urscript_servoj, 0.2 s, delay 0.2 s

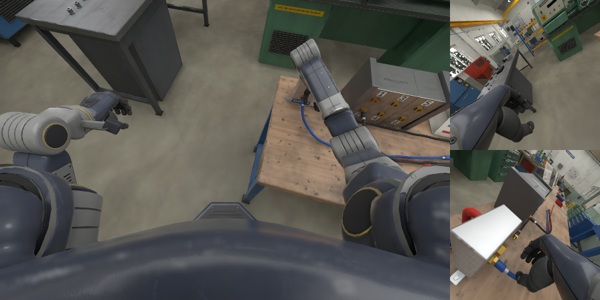R joints 30 54 -54 63 6 -112 107, 554 -353 966, 0 0 -100, -16 -99 0, 26, tips 15 26 124, 21 68 125, 4 67 125, -13 68 122, -28 70 109. L joints 98 34 -72 137 42 -88 7, 385 299 1097, 20 -1 -98, -98 0 -20, 25, tips 15 -27 124, 21 -67 125, 5 -67 125, -12 -68 121, -27 -70 109. Torso joints 684. Base. Head 0 66. Camera 94 1 1521, 41 0 -91, 0 -100 0
servoj([0.5149, 0.9366, -0.9496, 1.0914, 0.1036, -1.9572, 1.8648]) # right
rq_move(185) # right
set_thumb([0.015, 0.026, 0.124]) # right
set_index([0.021, 0.068, 0.125]) # right
set_middle([0.004, 0.067, 0.125]) # right
set_ring([-0.013, 0.068, 0.122]) # right
set_little([-0.028, 0.070, 0.109]) # right
servoj([1.7166, 0.5849, -1.2523, 2.3876, 0.7348, -1.5373, 0.1270]) # left
rq_move(187) # left
set_thumb([0.015, -0.027, 0.124]) # left
set_index([0.021, -0.067, 0.125]) # left
set_middle([0.005, -0.067, 0.125]) # left
set_ring([-0.012, -0.068, 0.121]) # left
set_little([-0.027, -0.070, 0.109]) # left
set_torso([0.684])
set_base([0.000, 0.000, 0.0000])
set_head([0.0004, 1.1502])

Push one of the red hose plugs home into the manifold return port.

servoj([0.9570, 0.7855, -1.1496, 1.5300, 0.0693, -1.7878, 1.4236]) # right
set_thumb([0.016, 0.026, 0.124]) # right
set_ring([-0.013, 0.069, 0.122]) # right
servoj([1.7095, 0.5911, -1.2458, 2.3868, 0.7380, -1.5391, 0.1327]) # left
set_index([0.021, -0.068, 0.125]) # left
set_ring([-0.013, -0.067, 0.121]) # left
set_little([-0.027, -0.069, 0.110]) # left
set_torso([0.682])
set_base([0.000, 0.000, 0.0002])
set_head([0.0006, 1.1492])
